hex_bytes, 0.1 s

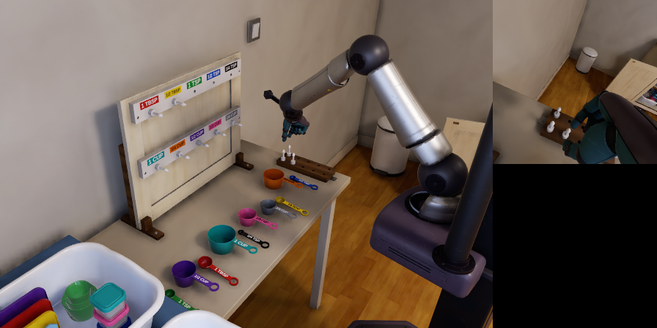R 160 743 1404, -22 96 18, 60 -1 80, 10, tips 15 29 124, 15 65 126, 7 44 74, -10 40 66, -22 39 60. Base. Camera 904, 1 52 85, 100 -1 0

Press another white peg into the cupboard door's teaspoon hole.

7DD86C8CD80174D7F9E66800800800800800800800800800800800800800800800800800800
